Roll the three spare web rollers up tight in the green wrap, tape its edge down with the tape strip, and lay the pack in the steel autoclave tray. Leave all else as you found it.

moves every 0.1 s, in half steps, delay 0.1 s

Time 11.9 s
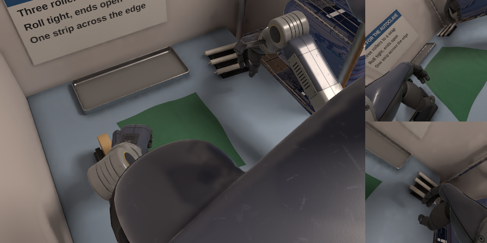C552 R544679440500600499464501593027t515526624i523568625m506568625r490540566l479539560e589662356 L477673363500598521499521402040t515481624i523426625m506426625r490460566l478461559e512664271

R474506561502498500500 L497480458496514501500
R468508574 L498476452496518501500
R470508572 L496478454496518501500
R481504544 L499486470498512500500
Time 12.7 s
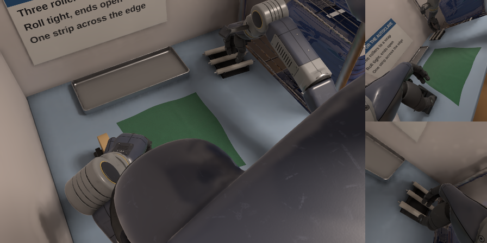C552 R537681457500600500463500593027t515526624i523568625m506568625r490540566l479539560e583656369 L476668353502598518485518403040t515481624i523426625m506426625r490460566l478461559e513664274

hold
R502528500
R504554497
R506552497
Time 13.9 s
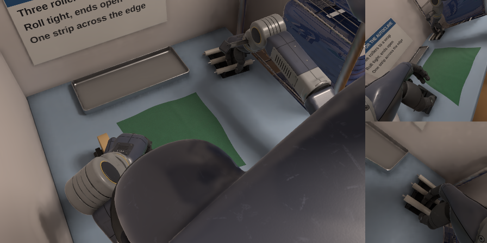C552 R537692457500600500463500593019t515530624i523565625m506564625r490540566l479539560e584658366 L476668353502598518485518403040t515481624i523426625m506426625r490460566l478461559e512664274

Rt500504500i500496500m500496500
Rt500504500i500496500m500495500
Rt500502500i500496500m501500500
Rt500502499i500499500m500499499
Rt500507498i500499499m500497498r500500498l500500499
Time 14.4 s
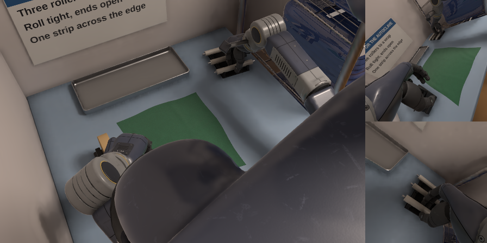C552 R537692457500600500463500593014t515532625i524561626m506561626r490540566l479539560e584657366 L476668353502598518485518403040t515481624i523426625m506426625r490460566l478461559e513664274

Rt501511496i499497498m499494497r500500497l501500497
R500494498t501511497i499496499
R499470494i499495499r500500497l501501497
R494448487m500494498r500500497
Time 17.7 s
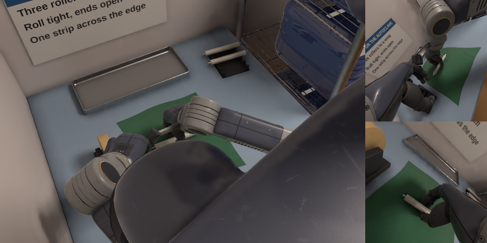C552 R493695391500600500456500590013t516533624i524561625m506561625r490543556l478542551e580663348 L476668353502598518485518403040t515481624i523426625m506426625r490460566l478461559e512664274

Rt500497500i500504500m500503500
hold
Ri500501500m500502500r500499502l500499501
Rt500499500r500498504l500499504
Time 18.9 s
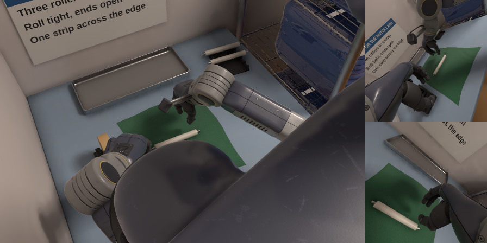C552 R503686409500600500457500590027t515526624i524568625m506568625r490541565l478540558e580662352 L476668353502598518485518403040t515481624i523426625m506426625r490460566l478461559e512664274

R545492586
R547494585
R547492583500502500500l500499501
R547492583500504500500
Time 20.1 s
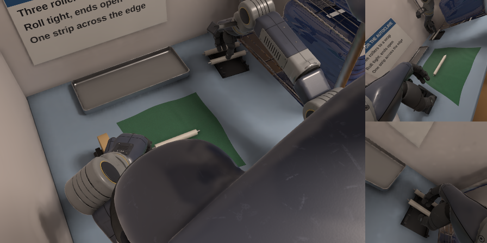C552 R531682464500600500462500593027t515526624i524568625m506568625r490540566l479539560e579652374 L476668353502598518485518403040t515481624i523426625m506426625r490460566l478461559e513664274

hold
hold
hold
hold
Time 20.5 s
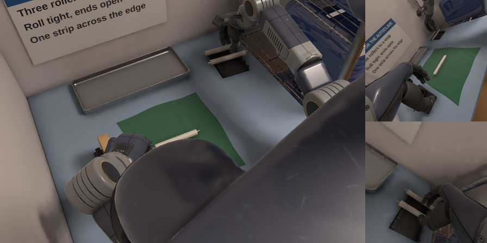C552 R533681468500600500463500593027t515526624i524568625m506568625r490540566l479539560e579649378 L476668353502598518485518403040t515481624i523426625m506426625r490460566l478461559e513664274

hold
hold
R500500498
hold
hold
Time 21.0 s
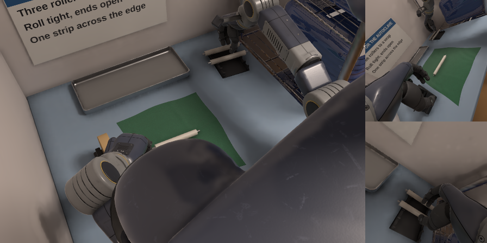C552 R533681468500600500463500593027t515526624i524568625m506568625r490540566l479539560e579649377 L476668353502598518485518403040t515481624i523426625m506426625r490460566l478461559e513664274

hold
R502526498500502500500
R504550497
R504550497
R502534500
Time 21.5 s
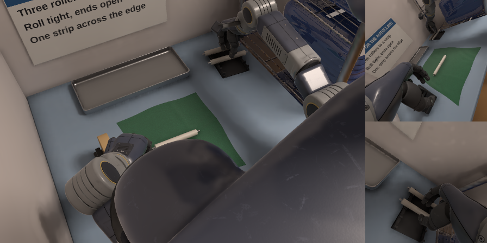C552 R533688468501600500463500593027t515526624i524568625m506568625r490540566l479539560e580651376 L476668353502598518485518403040t515481624i523426625m506426625r490460566l478461559e513664274

R502518498
hold
hold
Rt500503500i500497500m500496500
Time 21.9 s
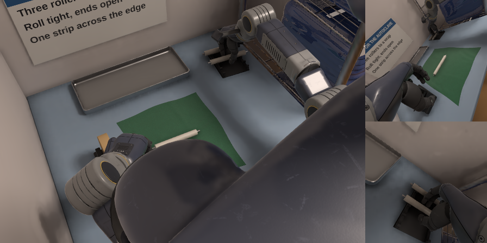C552 R533692468500600500464500593026t515526624i524568625m506567625r490540566l479539560e580651375 L476668353502598518485518403040t515481624i523426625m506426625r490460566l478461559e513664274

Rt500504500i500496500
Ri500496500m500495500
Rt500504500i500496500m500495500
Ri500496500m500495500
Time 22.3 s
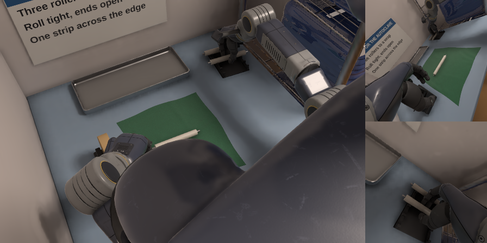C552 R533692468500600500464500593018t515530624i524564625m506563625r490540566l479539560e580651375 L476668353502598518485518403040t515481624i523426625m506426625r490460566l478461559e513664274

Rt500503500i500496500m500495500
Rt500503500i500496500m500501500
Rt500499500i500495500
Rt500501500i500499500m500497499
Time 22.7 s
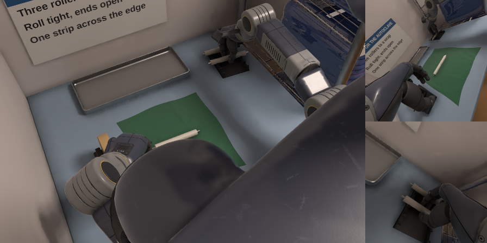C552 R533692468500600500464500593014t515532624i524560625m506560626r490540566l479539560e580651375 L476668353502598518485518403040t515481624i523426625m506426625r490460566l478461559e513664274

Rt500506499i499498499m500494499r500500499l500500499
Rt501512497i499497498m500493498r500500497l501500497
Rt501513496i499495498
R500494498t501513496i499494498m499493497r500500497l501501497
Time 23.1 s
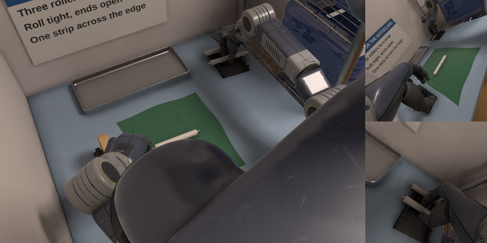C552 R533692468500600500464500593012t515532625i524559625m507559626r490540565l479539559e580651375 L476668353502598518485518403040t515481624i523426625m506426625r490460566l478461559e513664274

R499470494r500500497l501501497
R496448487r500500497
R482460456r500500497l500500498
R467486424500498500500r500500497l500500498
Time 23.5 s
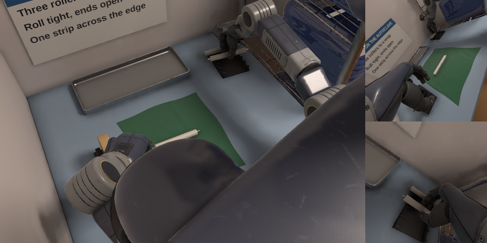C552 R532685466500600501464499593011t516533624i523559625m506559626r490540561l479540555e579652374 L476668353502598518485518403040t515481624i523426625m506426625r490460566l478461559e513664274

R460502409
R460504405500498500500r500501497l500501498
R459506403500496500500
R459506403
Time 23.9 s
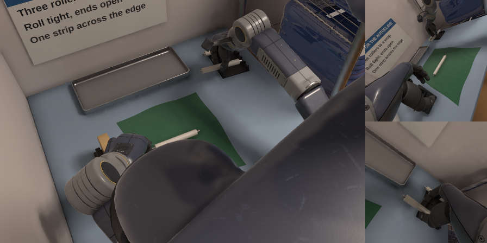C552 R525685449500600501462499593011t516533624i523559625m506559626r490540558l479540553e580657364 L476668353502598518485518403040t515481624i523426625m506426625r490460566l478461559e513664274

R460506405498496500500r499501499l500501499
R460506405
R460506405
R460506405500496500500t500512496r500502499
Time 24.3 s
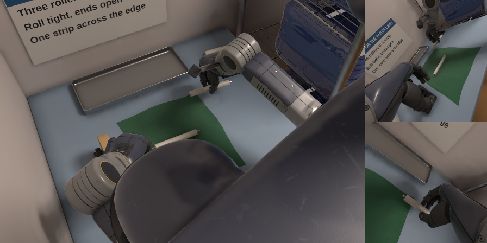C552 R515687425500600501460499592011t516533624i523559625m506559626r490542556l478542551e583663352 L476668353502598518485518403040t515481624i523426625m506426625r490460566l478461559e512664274

R460506405
R460504405
R460504405498496500500
R460506405
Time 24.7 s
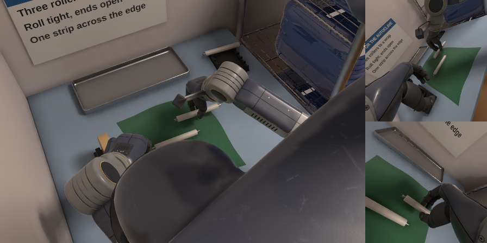C552 R507688406500600501459499591011t515533624i523559625m506559626r490543556l478542551e584664347 L476668353502598518485518403040t515481624i523426625m506426625r490460566l478461559e512664274

R460506405500496500500
R463504413
R479502447
R493500481
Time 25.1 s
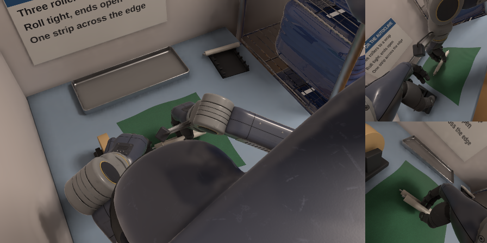C552 R498690386500600501456499590011t515533624i523559625m506559626r490543556l478542551e583664345 L476668353502598518485518403040t515481624i523426625m506426625r490460566l478461559e512664274

hold
hold
hold
hold
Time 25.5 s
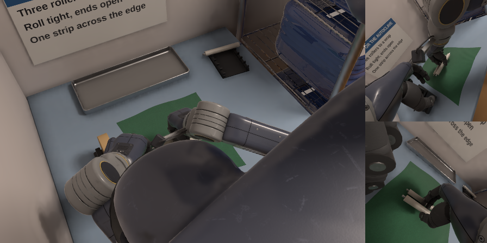C552 R497690384500600501456499590011t515533624i523559625m506559626r490543556l478542551e582664345 L476668353502598518485518403040t515481624i523426625m506426625r490460566l478461559e512664274

R504498499
hold
hold
R502498500
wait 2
R500510500
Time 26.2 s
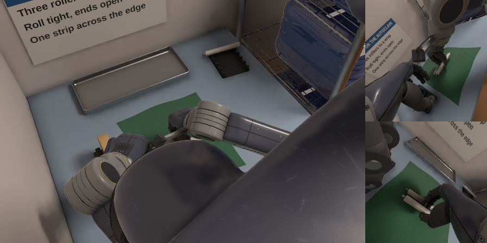C552 R497690384500600501456499590011t515533624i523559625m506559626r490543556l478542551e582664345 L476668353502598518485518403040t515481624i523426625m506426625r490460566l478461559e512664274

R500522502
R500524502
R502516500t500509498i500496499m500494498
R502508500t500503499i500499499m500498499
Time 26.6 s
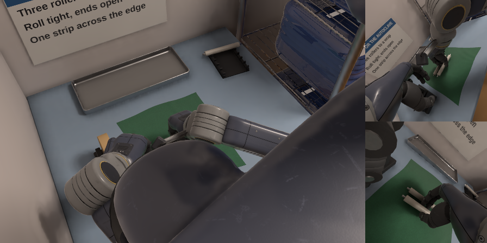C552 R497693385500600501456499590011t515532624i523559625m506558625r490543556l478542551e583664344 L476668353502598518485518403040t515481624i523426625m506426625r490460566l478461559e512664274

Rt500499500i500501500m500501500
R502508498498500498500t500499499i500503500m500503500
Rt500498500i500504501m500505501
Ri500504500m500505501
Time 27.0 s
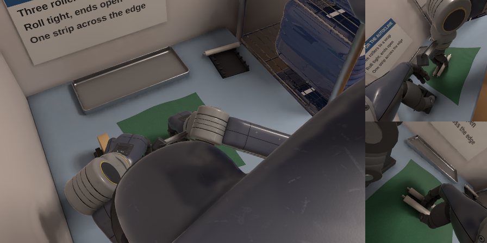C552 R497694385499600501456499590014t515530625i524560625m506558625r490543556l478542551e583664344 L476668352502598518485518403040t515481624i523426625m506426625r490460566l478461559e512664274

Rt500498500m500505501
Rt500500499m500506502
R504502499t500498500i500503500m500510502r500499501l500500501
R506480501t500498500i500504500m501512501r500498504l500500503
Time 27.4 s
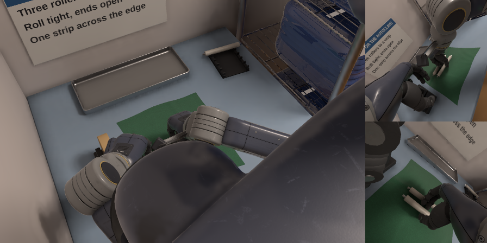C552 R496694385499600501456499590019t515528624i524564625m506560624r490543556l478542551e583664344 L476668352502598518485518403040t515481624i523426625m506426625r490460566l478461559e512665274

R508456513m501511501r500499503l500499503
R515458542m501503500r500499506l501498505
R528478570500502500500t500499500m500498499l500499503
R535490587m500496499l500500503
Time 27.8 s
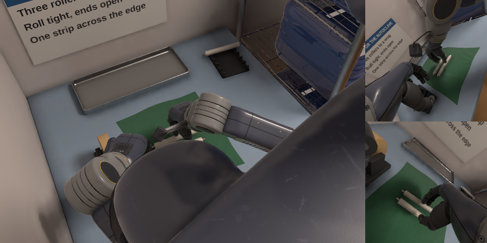C552 R498687389500600500456500590028t515526624i524567625m507572626r490541560l478540555e581664346 L476668353502598518485518403040t515481624i523426625m506426625r490460566l478461559e512665274

R534492592500502500500r500500502l500500502
R534492592500502500500m500498500r500500502
R534494592500502500500r500500502
R534492594500504500500l501500501
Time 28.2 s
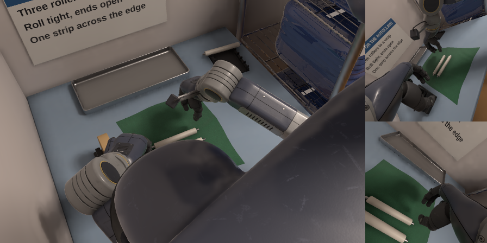C552 R505685409500600500457500590027t515526624i524568625m507568625r490541564l478540558e581663350 L476668353502598518485518403040t515481624i523426625m506426625r490460566l478461559e512664274

R536492591r500499501
R536492589502502502500r500499501
R534494592502502502500l500499501
R534492592
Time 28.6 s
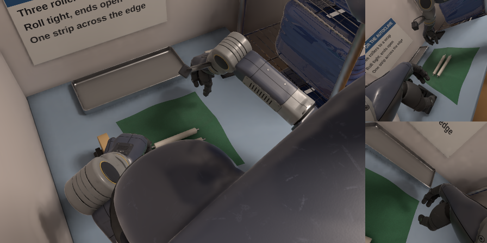C552 R512684430500600500459500591027t515526624i524568625m506568625r490540566l479540559e579660358 L476668353502598518485518403040t515481624i523426625m506426625r490460566l478461559e512664274

R534492592500502500500
R534492592500504500500
R534492592
R534492590502502500500
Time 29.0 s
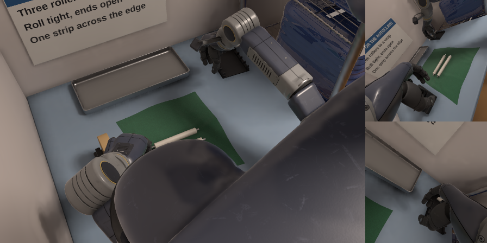C552 R520683454500600499461501592027t515526624i524568625m506568625r490540566l478539560e576652372 L476668353502598518485518403040t515481624i523426625m506426625r490460566l478461559e513664274

R534492590502504500500
R534492590
R533492584502502502500
R521494551
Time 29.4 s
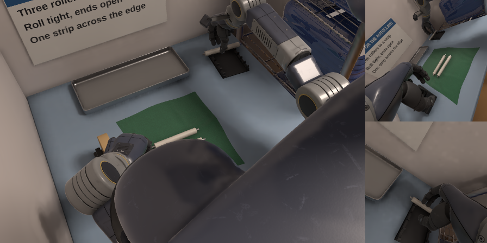C552 R527682472501600499462501593027t515526624i524568625m506568625r490540566l478539560e575645381 L476668353502598518485518403040t515481624i523426625m506426625r490460566l478461559e513664274

hold
hold
R499496496
hold
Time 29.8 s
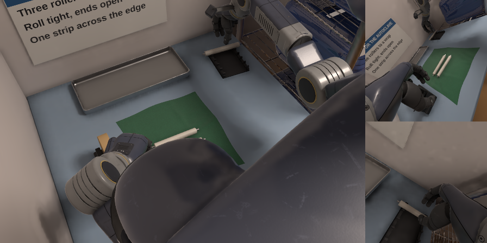C552 R529681479500600500463500593027t515526624i524568625m506568625r490540566l478539560e575640386 L476668353502598518485518403040t515481624i523426625m506426625r490460566l478461559e513664274

hold
R500500498
R500500498
hold
